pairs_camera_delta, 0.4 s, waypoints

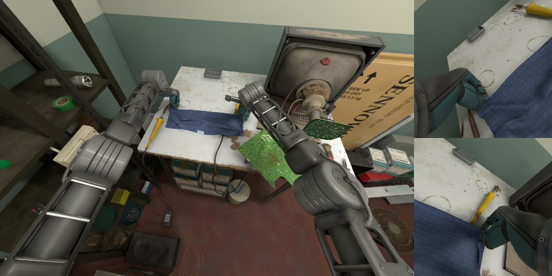R 171 -101 744, -4 67 74, 33 -69 64, 0, tips 18 50 120, 21 63 127, 4 49 122, -12 51 122. L -170 -161 786, -5 68 73, -30 69 -66, 0, tips 14 -54 119, 22 -49 123, 4 -53 124, -13 -50 121. Base. Head 8 55. Camera 1320, 0 -57 -82

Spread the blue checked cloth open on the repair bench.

R: position x=+1 y=-7 z=-7 rotation rx=+0.0 ry=+0.1 rz=+0.0 grip=+19 thumb thumb_x=-3 thumb_y=-24 thumb_z=+3 index index_x=+0 index_y=+7 index_z=-1 middle middle_x=+0 middle_y=+19 middle_z=+3 ring ring_x=+0 ring_y=+18 ring_z=+0 | L: position x=+0 y=-9 z=-14 grip=+17 thumb thumb_x=+1 thumb_y=+28 thumb_z=+6 index index_x=+0 index_y=-18 index_z=+2 middle middle_x=-1 middle_y=-14 middle_z=+1 ring ring_x=+0 ring_y=-18 ring_z=+1 | base forward=+0 left=+0 turn_left=+0.0 | head pan=+0.1 tilt=+0.0
